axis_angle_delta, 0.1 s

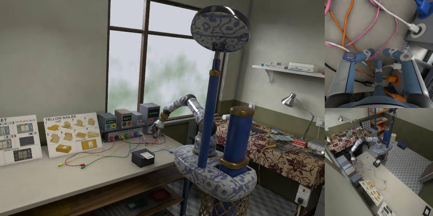R 703 -68 33, 24 32 -92, 96 -19 18, 23, tips 0 -20 146, 17 10 146, -17 10 146. Base. Camera -876 1141 818, 75 -61 -26, -61 -79 9

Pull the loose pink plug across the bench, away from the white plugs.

position: 0.0 -0.1 -0.2; thumb: 0.0 0.0 0.0; index: 0.0 0.0 0.0; middle: -0.1 0.0 0.0
base: 0.0 0.0 0.0
